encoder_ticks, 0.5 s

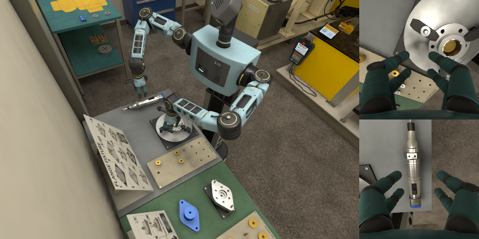R joints 48 94 -72 132 -104 71 -28, 317 -350 100, 0 0 -100, -36 -93 0, 59, tips 19 -38 131, 19 38 131, -19 37 131, -19 -38 131. L joints 86 13 -105 103 -98 75 -75, 365 -25 100, 1 -1 -100, -97 -23 0, 32, tips 18 24 131, 19 -25 131, -19 -23 131, -19 24 131. Torso joints 804. Base. Camera 845 428 1079, -45 -38 -81, -69 72 5
2599,3120,1226,3549,861,2852,1724,59,19,-38,131,19,38,131,-19,37,131,-19,-38,131,3023,2201,855,3224,929,2903,1194,32,18,24,131,19,-25,131,-19,-23,131,-19,24,131,804,0,0,2048

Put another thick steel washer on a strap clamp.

2599,3121,1226,3548,861,2851,1723,59,18,-38,131,19,38,131,-19,38,131,-19,-38,131,3062,2495,810,3395,910,2882,1323,32,18,24,131,19,-24,131,-19,-24,131,-19,24,131,803,0,0,2048
